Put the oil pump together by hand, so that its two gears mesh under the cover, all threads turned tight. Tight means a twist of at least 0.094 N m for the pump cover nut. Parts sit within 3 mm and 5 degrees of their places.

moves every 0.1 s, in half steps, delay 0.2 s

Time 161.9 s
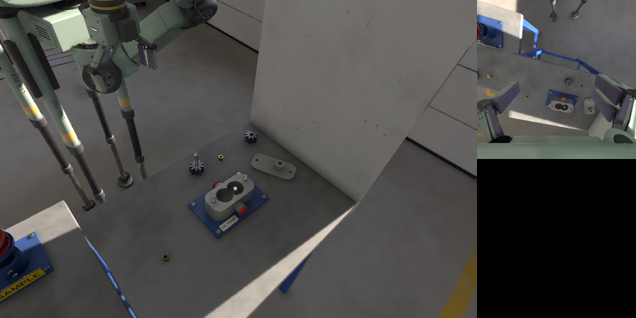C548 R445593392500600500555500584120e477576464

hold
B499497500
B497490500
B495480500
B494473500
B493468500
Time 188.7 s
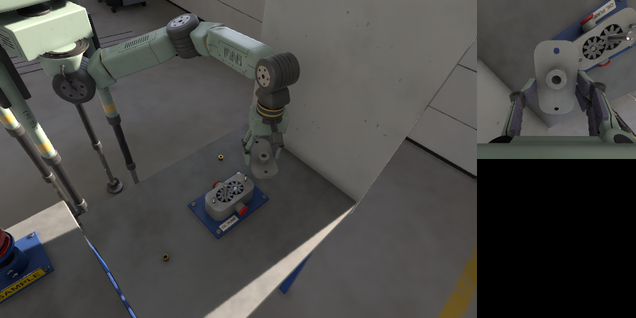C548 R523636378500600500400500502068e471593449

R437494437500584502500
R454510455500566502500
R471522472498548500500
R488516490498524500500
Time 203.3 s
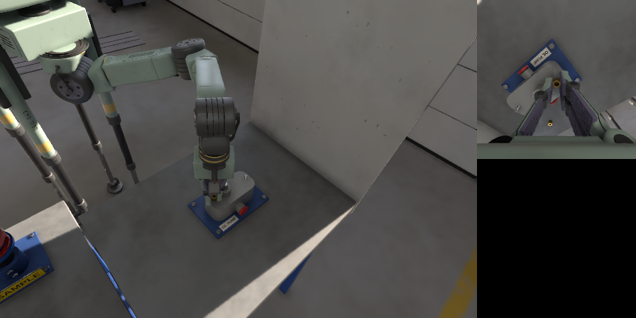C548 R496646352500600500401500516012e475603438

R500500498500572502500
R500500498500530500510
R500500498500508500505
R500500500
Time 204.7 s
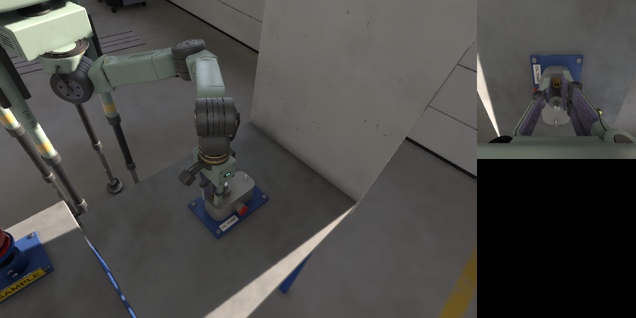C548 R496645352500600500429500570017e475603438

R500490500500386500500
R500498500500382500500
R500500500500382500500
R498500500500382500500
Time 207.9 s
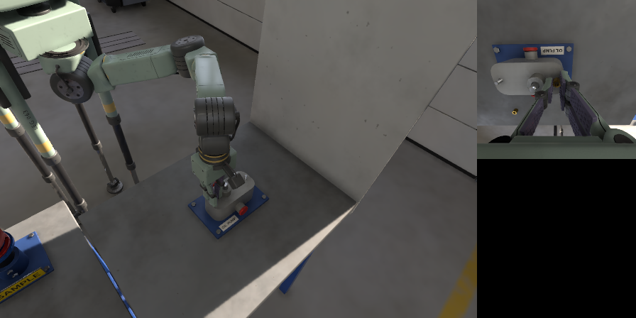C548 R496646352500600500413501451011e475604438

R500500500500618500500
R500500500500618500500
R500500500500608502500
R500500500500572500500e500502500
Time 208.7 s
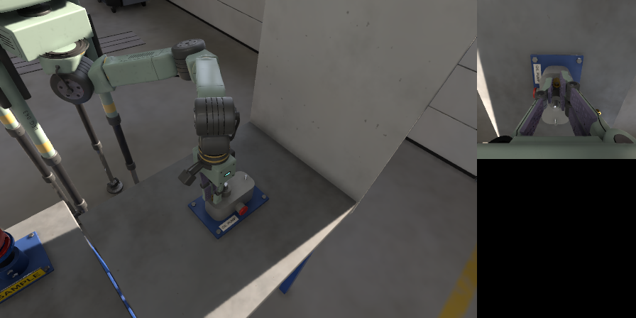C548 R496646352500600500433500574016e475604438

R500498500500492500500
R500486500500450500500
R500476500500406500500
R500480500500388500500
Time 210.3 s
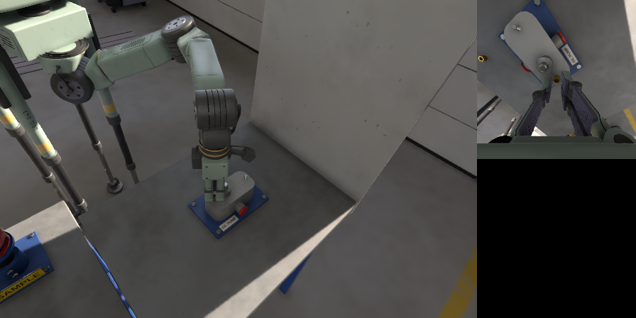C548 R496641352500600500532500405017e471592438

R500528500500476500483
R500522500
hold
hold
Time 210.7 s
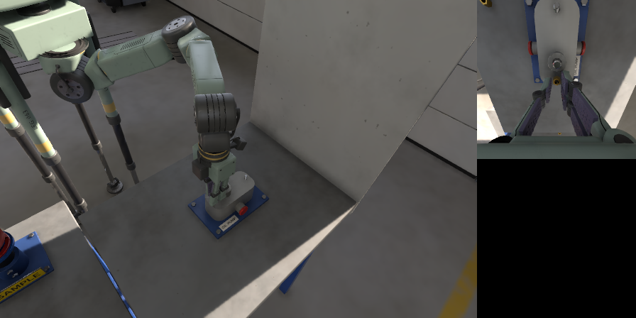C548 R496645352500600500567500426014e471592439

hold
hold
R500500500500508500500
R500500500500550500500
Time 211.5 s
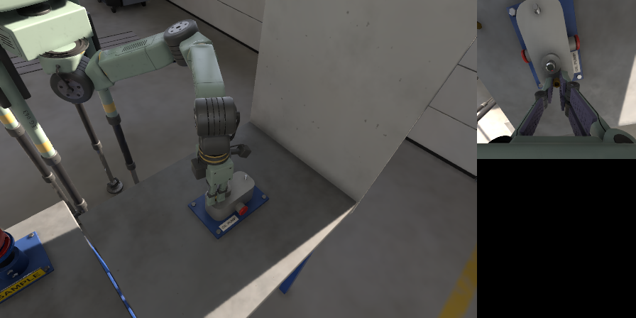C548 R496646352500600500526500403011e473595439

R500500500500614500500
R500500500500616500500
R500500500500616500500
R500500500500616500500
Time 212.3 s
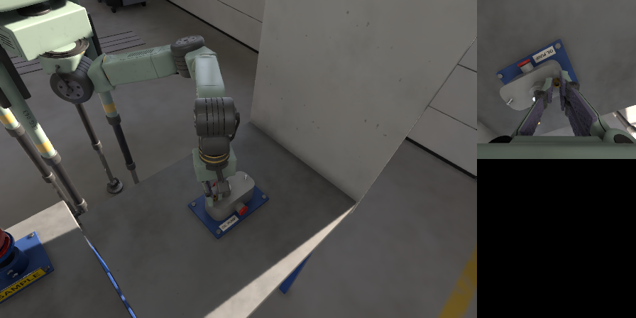C548 R496646352500600500400500495011e476605438

R500500500500608500500
R500500500500572500500
R500500500500528500510
R500500500500508500506
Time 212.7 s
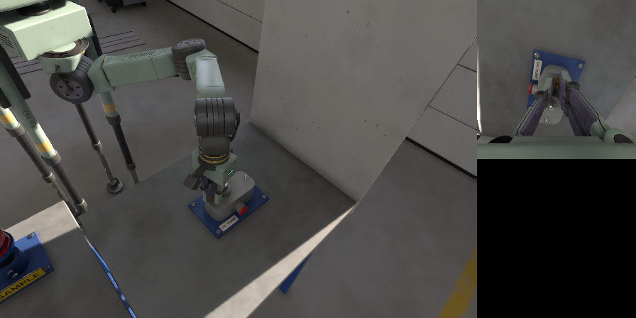C548 R496646352500600500428500569011e476605438

hold
hold
hold
hold
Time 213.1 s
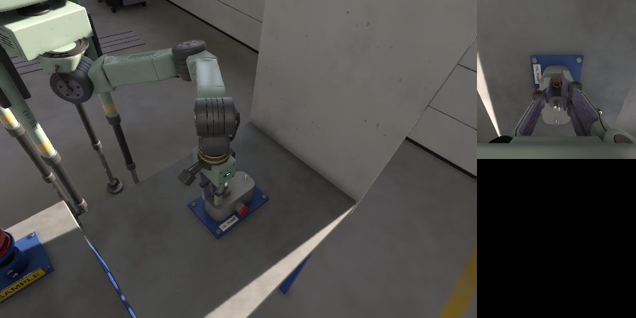C548 R496646352500600500433500574017e476605438

R500486500500450500500
R500472500500400500500
R498476500500386500500
R498488500500382500500e489468506
R500498502500382500500
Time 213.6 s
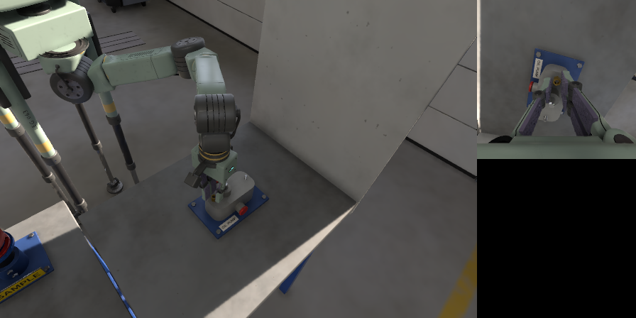C548 R496642352500600500406500535017e474601437

R500498502500384500500
R500500500500382500500
R500500500500382500500
R500500500500380500500
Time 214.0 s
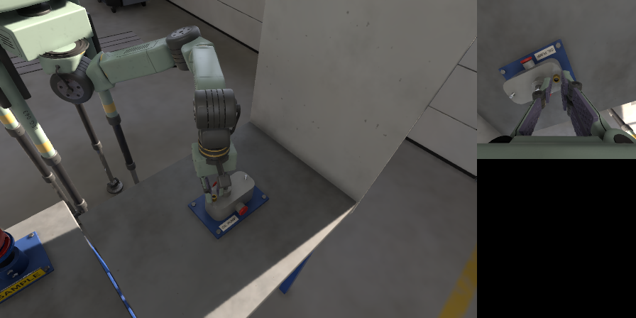C548 R496641352500600500414500449017e472595438

R500500500500382500500e494484501
R500500500500380500500e500500500
R500500500500384500500
R500500500500382500500e500502500
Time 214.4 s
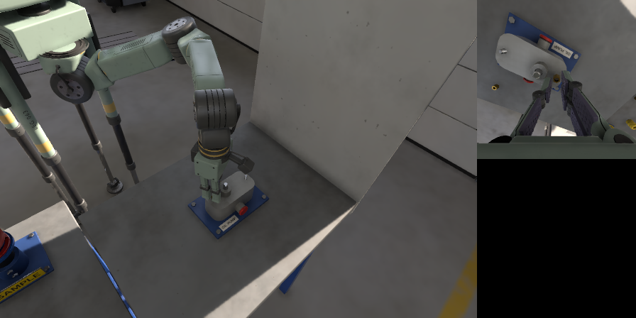C548 R496641352500600500487500401017e471592438

R500502500500388500500e504506499
R500518500500434500500
R500530500500476500483
R500522500
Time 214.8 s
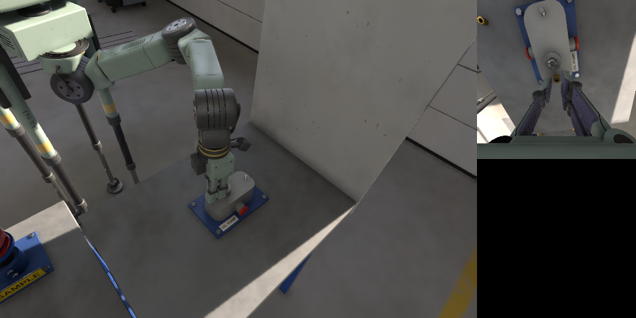C548 R496642352500600500564500423017e471592439

hold
R500502500
hold
hold
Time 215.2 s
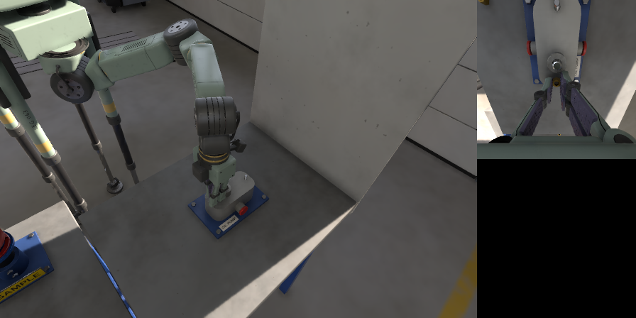C548 R496646352500600500567500426013e472593439

R500502500500508500500
R500502502500550500500
R500502502500592500500
R500502502500612500500
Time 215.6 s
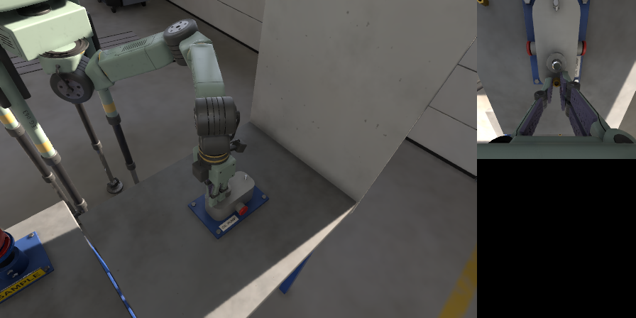C548 R496646352500600500561500421012e472594439

R500502500500618500500
R500502500500618500500
R500502500500616500500
R500502500500616500500
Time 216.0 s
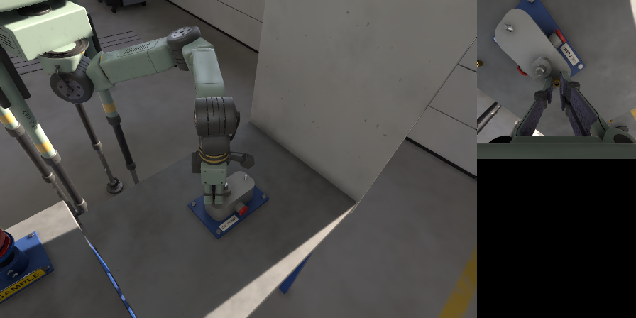C548 R496646352500600500481500402012e474599439

R500502500500618500500
R500502500500620500500
R500502500500616500500
R500502500500618500500e502506498
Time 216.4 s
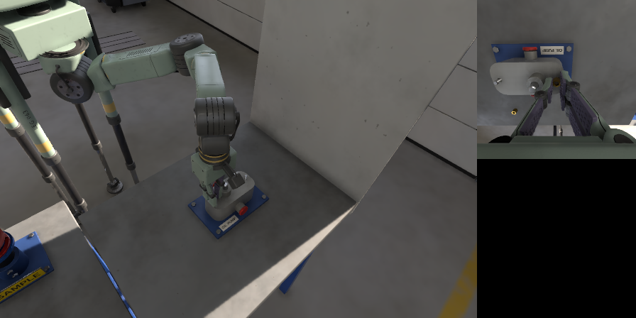C548 R496646352500600500412500452012e475603438

R500502500500620500500e500498498
R500502500500618500500
R500502498500610500500
R500502498500572500500
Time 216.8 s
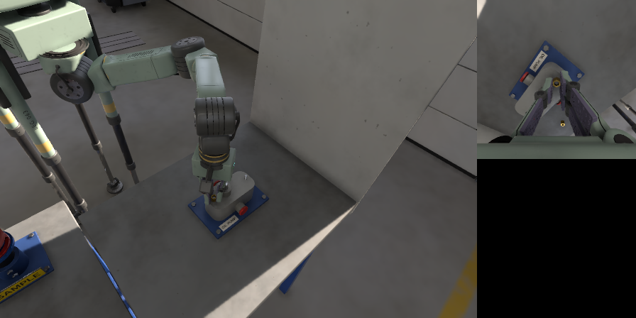C548 R496646352500600500408500538012e475604438

R500502500500532500510
R500502500500508500505
hold
hold
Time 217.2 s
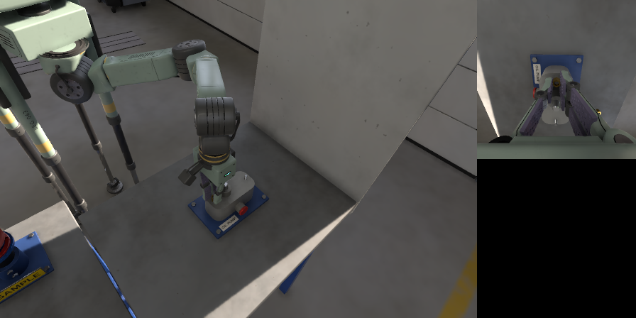C548 R496646352500600500433500575014e476605438

R498496500500492500500
R500484500500450500500
R500474500500406500500
R500476500500384500500
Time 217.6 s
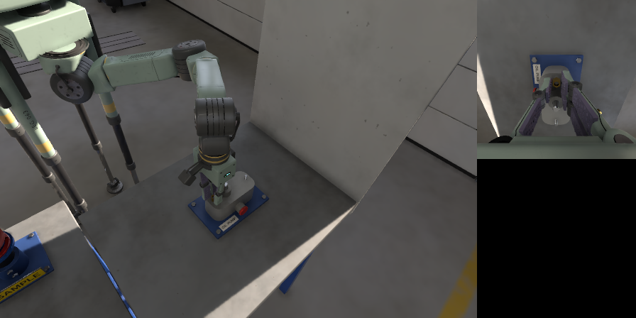C548 R496645352500600500428500570017e475604438

R500488500500382500500
R500496500500382500500
R500500500500382500500
R500500500500382500500
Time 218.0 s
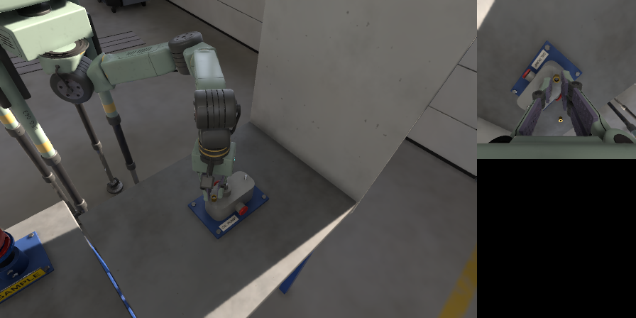C548 R496641352500600500400500491017e474598438

R500500500500384500500
R500500500500380500500
R500500500500384500500
R500500500500384500500e494486501
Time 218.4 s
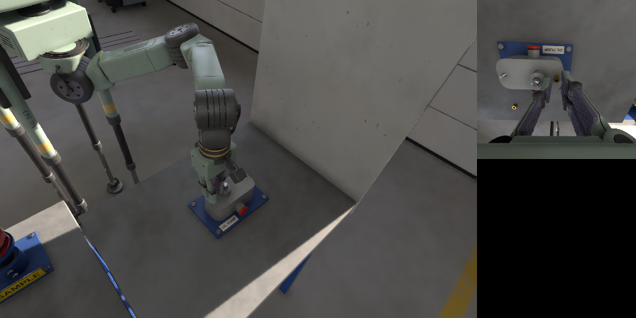C548 R496642352500600500445500416017e472593438

R500500500500380500500e500500500
R500500500500384500500e500500500
R500502500500390500500e504508501
R498516500500430500500
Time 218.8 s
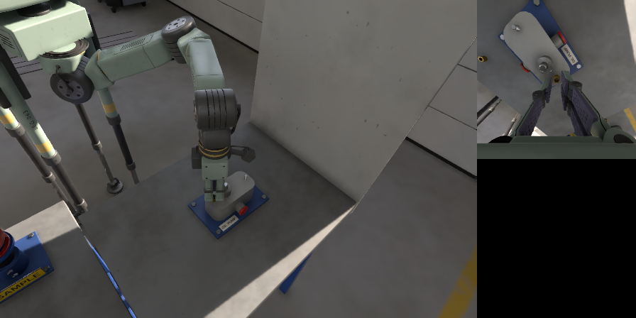C548 R496642352500600500531500405017e471591438

R500532500500476500483
R502524500
R500508500
hold
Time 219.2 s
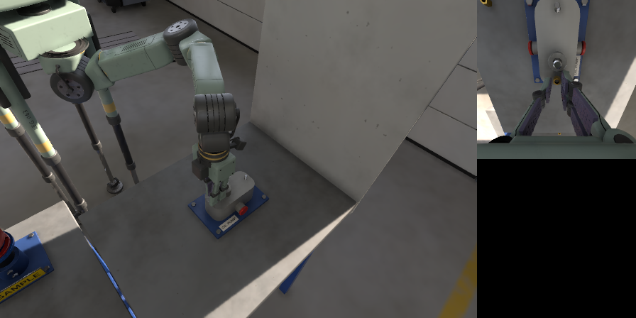C548 R496646352500600500567500426016e472594439

hold
hold
hold
hold
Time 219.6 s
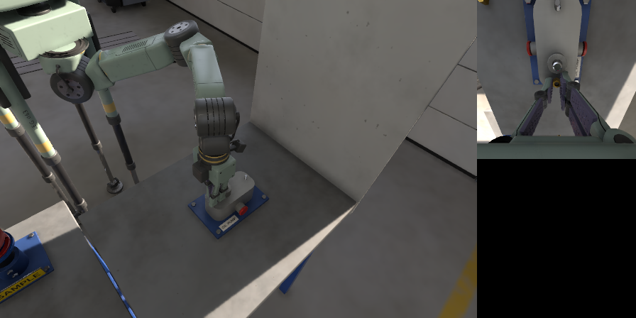C548 R496646352500600500567500426011e472594439

R500500500500510500500
R500500500500550500500
R500500500500592500500
R500500500500612500500
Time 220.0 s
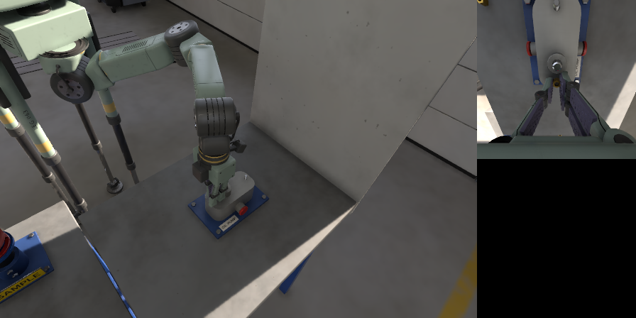C548 R496646352500600500561500421011e473595439

R500500500500616500500e508528501
R500500500500616500500
R500500500500618500500
R500500500500618500500
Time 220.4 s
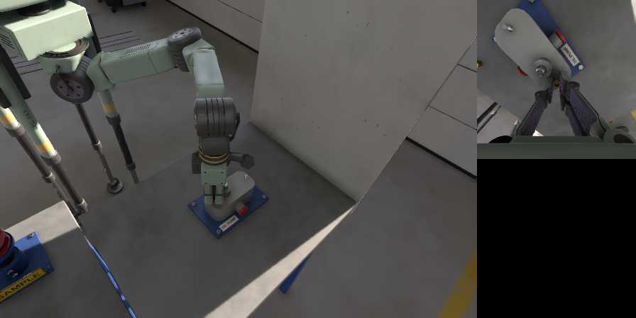C548 R496646352500600500482500402011e474600439

R500500500500618500500
R500500500500614500500
R500500500500616500500
R500500500500616500500e498494500
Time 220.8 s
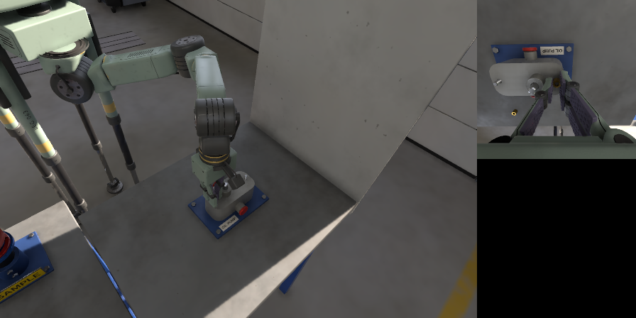C548 R496646352500600500412500453011e475604438

R500500500500618500500
R500500500500616500500
R500500500500608500500
R500500500500570500500e500500500
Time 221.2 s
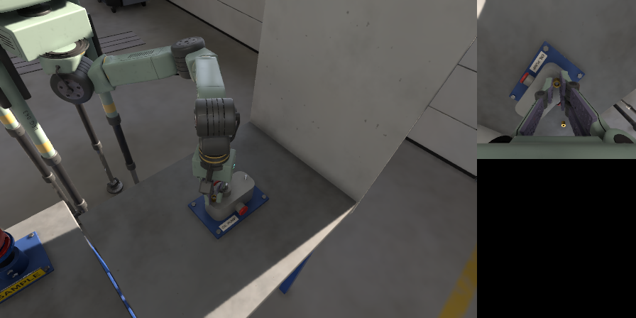C548 R496646352500600500408500539011e475605438

R500500500500528500510
R500500502500508500506
hold
R500500500
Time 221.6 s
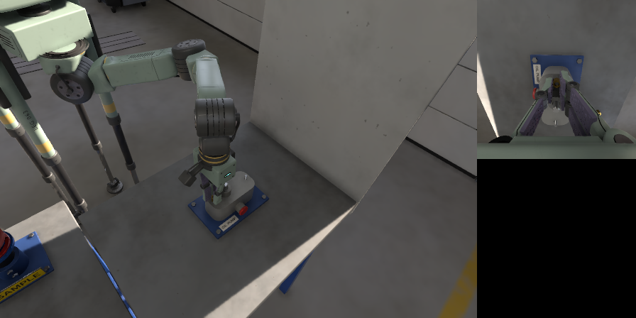C548 R496646352500600500433500574013e476605438

hold
hold
hold
R500484500500450500500
R500470498500400500500
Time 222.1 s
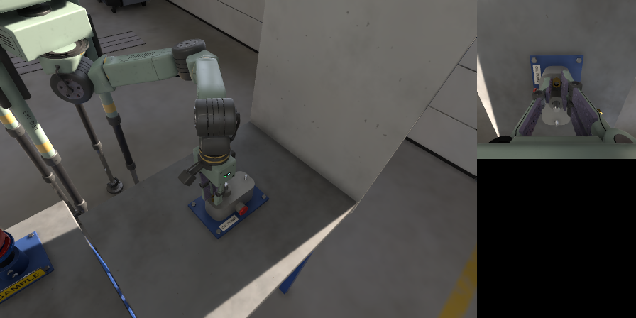C548 R496646352500600500433500574017e476605438

R500476498500386500500
R500488500500384500500e490466502
R500496502500382500500
R498498502500380500500
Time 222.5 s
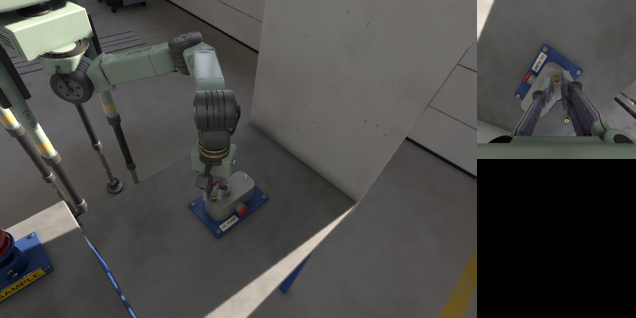C548 R496642352500600500400500503017e474598438

R498500500500384500500
R500500500500382500500
R500500500500384500500
R500500500500380500500e498496500
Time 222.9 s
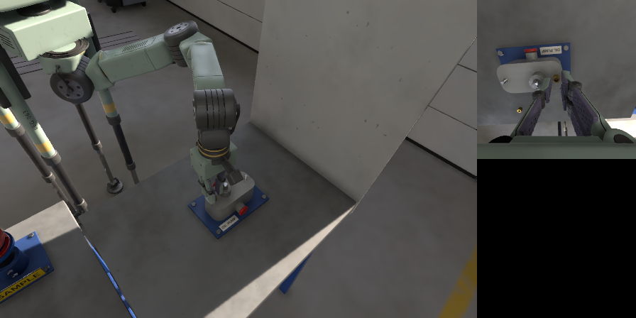C548 R496641352500600500435500424017e472592438

R500500500500380500500
R500500500500384500500e498498500
R500498500500380500500e502506500
R500504500500392500500
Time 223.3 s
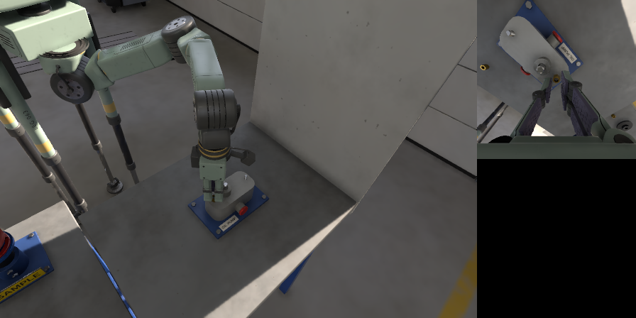C548 R496641352500600500520500402017e471591438

R500520500500432500500
R500532500500474500483
R500524500
R500508500
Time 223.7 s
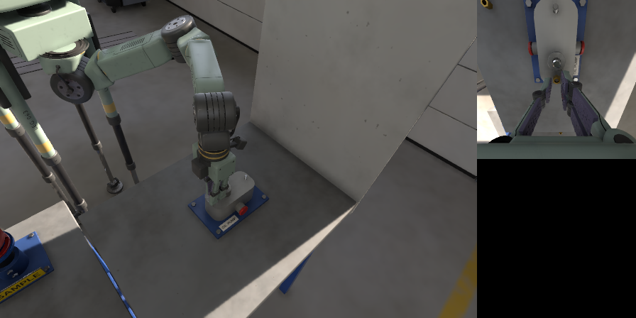C548 R496645352500600500567500426016e471592439

hold
hold
hold
R500500500500510500500
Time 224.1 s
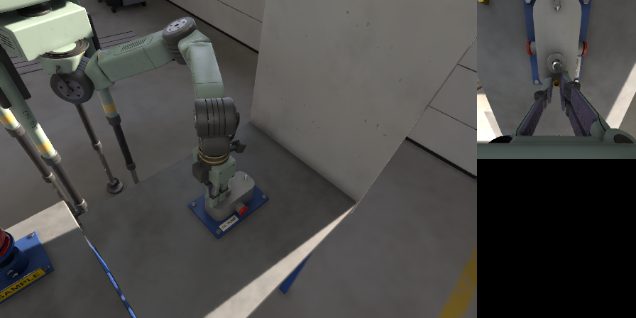C548 R496646352500600500567500426012e471592439

R500500500500550500500
R500500500500592500500
R500500500500612500500
R500500500500616500500
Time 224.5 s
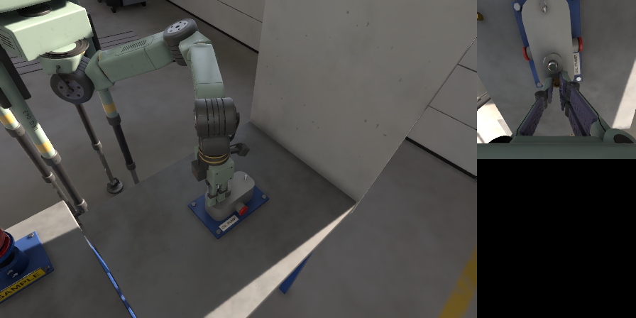C548 R496646352500600500535500406011e472594439

R500500500500616500500
R500500500500614502500
R500500500500616502500
R500500500500618500500
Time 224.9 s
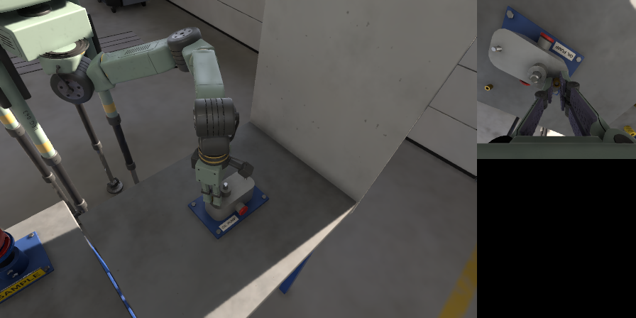C548 R496646352500600500451501413011e474599439

R500500500498616500500
R500500500500618502500
R500500500500618502500
R500500500500614500500e500502502
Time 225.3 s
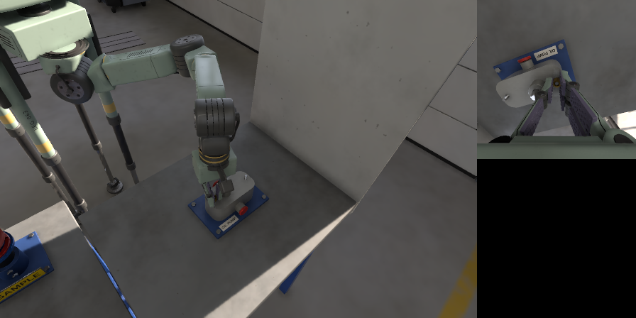C548 R496646352500600500401500485011e475603438

R500500500500616500500
R500500500500610500500
R500500500500570500500
R500500500500532500510
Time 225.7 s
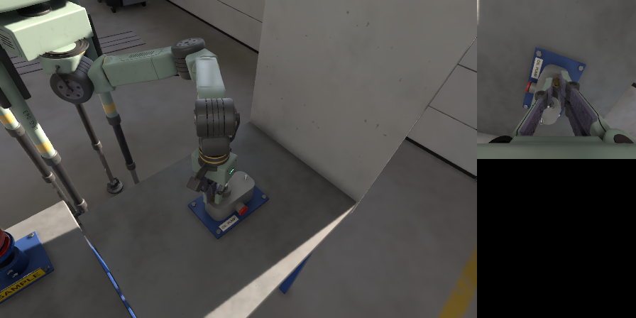C548 R496646352500600500423500564011e476605438

R500500500500508500506
hold
hold
R500498500500492500500
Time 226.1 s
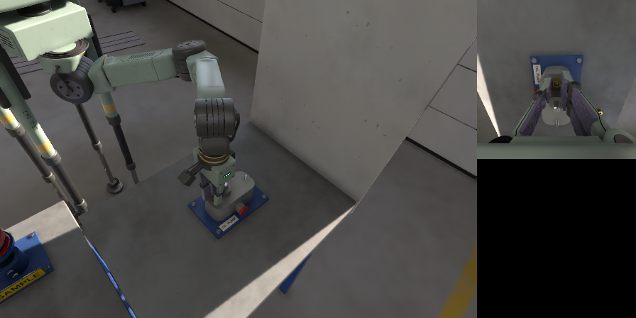C548 R496646352500600500433500574017e476605438

R500484500500450500500
R500472500500406500500
R500476500500388500500
R498488500500382500500
